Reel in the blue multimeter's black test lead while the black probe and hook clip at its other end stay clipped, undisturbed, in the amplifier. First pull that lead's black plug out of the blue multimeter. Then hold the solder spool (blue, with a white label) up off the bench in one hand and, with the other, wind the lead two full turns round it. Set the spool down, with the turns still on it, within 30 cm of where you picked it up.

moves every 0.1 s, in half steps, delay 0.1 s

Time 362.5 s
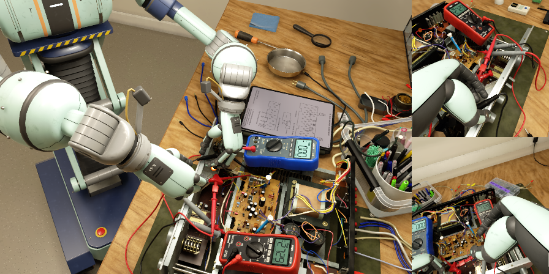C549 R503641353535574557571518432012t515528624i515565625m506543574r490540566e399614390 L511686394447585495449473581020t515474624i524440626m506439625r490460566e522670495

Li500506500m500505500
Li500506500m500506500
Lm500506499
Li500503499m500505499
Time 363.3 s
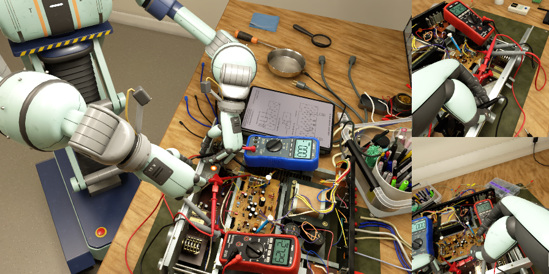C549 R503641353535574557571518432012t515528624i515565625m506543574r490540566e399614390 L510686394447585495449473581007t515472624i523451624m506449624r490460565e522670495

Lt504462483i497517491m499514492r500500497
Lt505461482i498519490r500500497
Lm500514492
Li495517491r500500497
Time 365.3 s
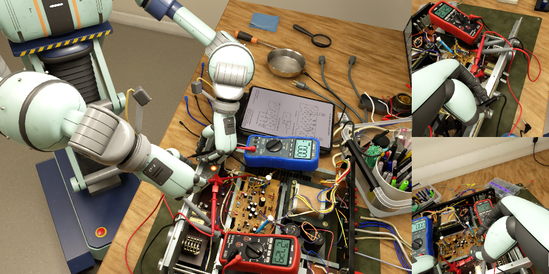C549 R503641353535574557571518432012t515528624i515565625m506543574r490540566e399614390 L507683393453588508456468584004t515469623i524451624m505449624r490457556e522666488

L489496500503504497500
L492496501503504497500
L494496502
hold
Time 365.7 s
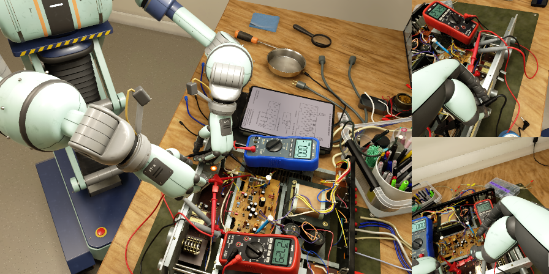C549 R503641353535574557571518432012t515528624i515565625m506543574r490540566e399614390 L505683393455588512458467584004t515469623i524451624m505449624r490457556e521665485

hold
hold
Li495513494
hold
hold
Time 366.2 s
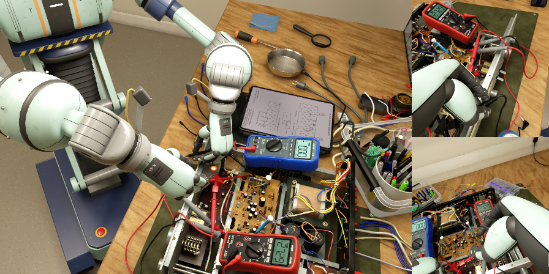C549 R503641353535574557571518432012t515528624i515565625m506543574r490540566e399614390 L505683393455588512458467584004t515470624i526453624m505448624r490457556e521665485

hold
hold
L496498501504500499500
L494498500505500496500
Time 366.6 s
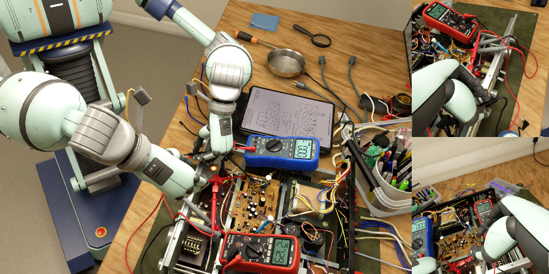C549 R503641353535574557571518432012t515528624i515565625m506543574r490540566e399614390 L505683393455588512458466584004t514470624i526453624m505448624r490457556e521665485

L493498498506500493500
L493498498508500493500
L493496498509498494500t504473490i493512494m500511494
L494498500509498494500
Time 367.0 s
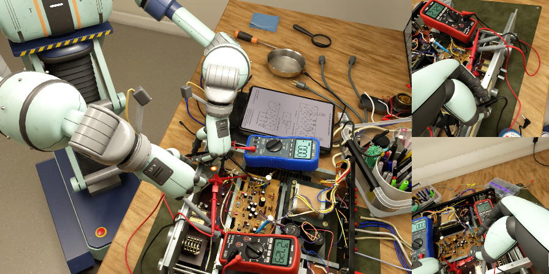C549 R503641353535574557571518432012t515528624i515565625m506543574r490540566e399614390 L504683392459589517456464582004t514470624i526453624m505448624r490457556e521664482

L498500501506496493500
L501500502505496496500
L501500504503496497500
L502500506503496497500
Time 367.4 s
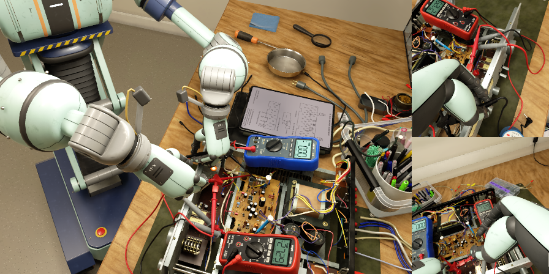C549 R503641353535574557571518432012t515528624i515565625m506543574r490540566e399614390 L504683392462590520452462579004t514470624i526453624m505448624r490457556e520662479

L502498506
L501498504502498499500t505473489i493513493
L501498504
hold
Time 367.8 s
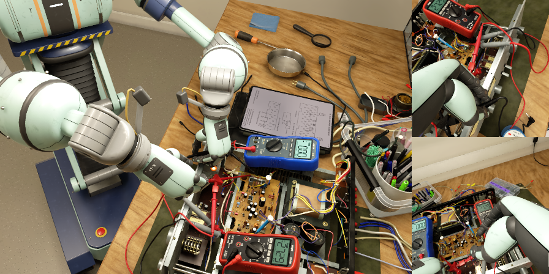C549 R503641353535574557571518432012t515528624i515565625m506543574r490540566e399614390 L505683393462590521450461578005t514470624i525453624m505448624r490457556e520662479

hold
Lt506470487i495516492m499513493
Lt507466484i495518490m499515491
Lt508463482i494520489m498516490
